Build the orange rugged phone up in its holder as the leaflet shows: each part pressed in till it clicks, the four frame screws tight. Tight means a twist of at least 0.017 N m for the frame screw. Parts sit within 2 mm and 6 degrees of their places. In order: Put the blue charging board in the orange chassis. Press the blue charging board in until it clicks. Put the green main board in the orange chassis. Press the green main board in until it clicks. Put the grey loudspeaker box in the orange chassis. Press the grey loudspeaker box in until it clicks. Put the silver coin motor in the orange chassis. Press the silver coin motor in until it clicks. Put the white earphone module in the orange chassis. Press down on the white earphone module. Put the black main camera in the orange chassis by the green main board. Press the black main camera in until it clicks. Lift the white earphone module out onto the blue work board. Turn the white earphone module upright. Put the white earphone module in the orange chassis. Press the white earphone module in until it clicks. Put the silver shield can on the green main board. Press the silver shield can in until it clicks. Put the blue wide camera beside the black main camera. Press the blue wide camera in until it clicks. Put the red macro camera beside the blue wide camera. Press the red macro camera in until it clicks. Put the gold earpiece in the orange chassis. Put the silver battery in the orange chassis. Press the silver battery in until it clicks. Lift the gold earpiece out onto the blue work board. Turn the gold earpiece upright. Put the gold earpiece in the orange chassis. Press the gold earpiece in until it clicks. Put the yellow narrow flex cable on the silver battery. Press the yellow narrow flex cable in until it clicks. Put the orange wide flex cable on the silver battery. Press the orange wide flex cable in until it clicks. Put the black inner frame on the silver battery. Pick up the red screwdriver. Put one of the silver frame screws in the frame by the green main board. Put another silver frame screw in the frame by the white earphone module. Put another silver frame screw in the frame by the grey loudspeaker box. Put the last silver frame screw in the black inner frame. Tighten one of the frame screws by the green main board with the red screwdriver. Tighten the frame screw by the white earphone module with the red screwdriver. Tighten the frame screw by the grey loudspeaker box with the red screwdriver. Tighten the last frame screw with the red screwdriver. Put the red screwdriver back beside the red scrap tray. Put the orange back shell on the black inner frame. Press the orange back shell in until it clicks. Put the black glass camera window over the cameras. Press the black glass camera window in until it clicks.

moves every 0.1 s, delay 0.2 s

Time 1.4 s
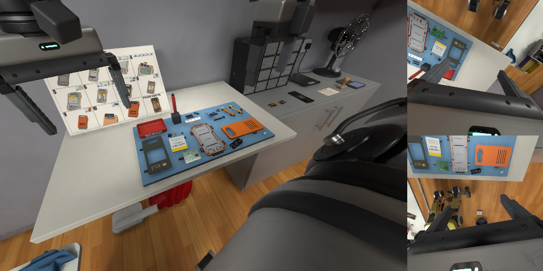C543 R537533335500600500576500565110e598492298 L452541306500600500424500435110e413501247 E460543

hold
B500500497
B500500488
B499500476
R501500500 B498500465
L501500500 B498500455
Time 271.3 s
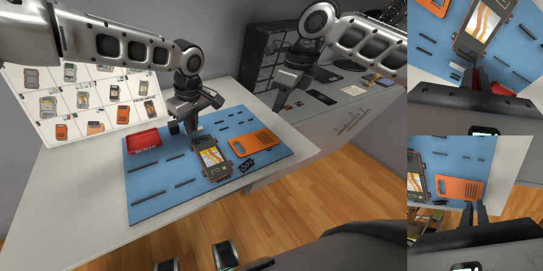C547 R557570341500600500570500571011e611534297 L492585333500600500420500440012e439507289 E485547

L500502501501558500500e496509502
L500502501501557499500
L500502501500557499500e496509502
L500502501500558500500
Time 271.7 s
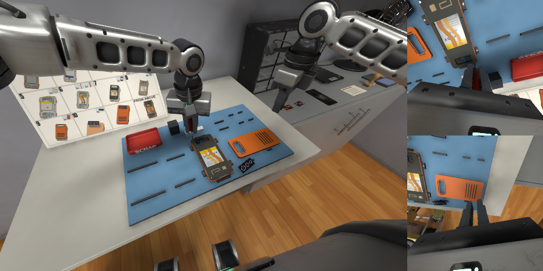C547 R557570341500600500570500571011e611534297 L492585333500600500402500522012e437511290 E485547

L501502501501558500500e497507501
L501502501501557500500
L501502501500557500500e498507501
L501502500500558499500
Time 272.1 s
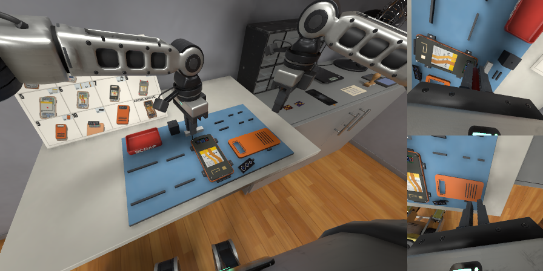C547 R557570341500600500570500571011e611534297 L492585333500600500452500588012e436515291 E485547

L501502500500558499500e497507501
L501502500500557500500
L501502500500557500500
L500502500500558499500e498506501
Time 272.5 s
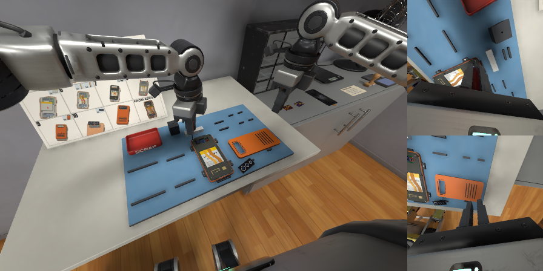C547 R557570341500600500570500571011e611534297 L492586333500600500535500594012e435518291 E485547

L500502500499558499500
L500502500500557500500
L500502499500557500500e498503500
L500502499500554500500
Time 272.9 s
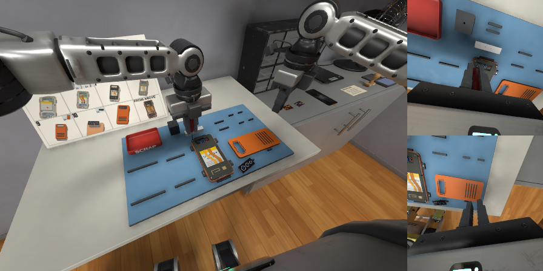C547 R557570341500600500570500571011e611534297 L492585333500600500594500534012e434520292 E485547

L500502499500534500500
L500502500499512500500
hold
hold
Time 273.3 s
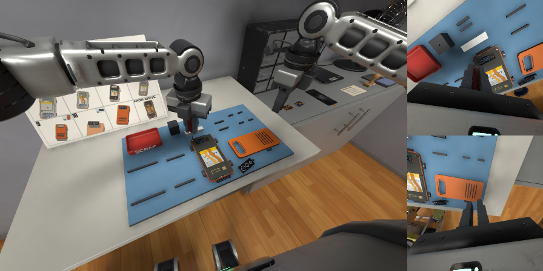C547 R557570341500600500570500571011e611534297 L492585333500600501594500465012e433522292 E485547

L500499499
L500496499500497500500
L500496500500477500500
L500498500500455500500e501493499
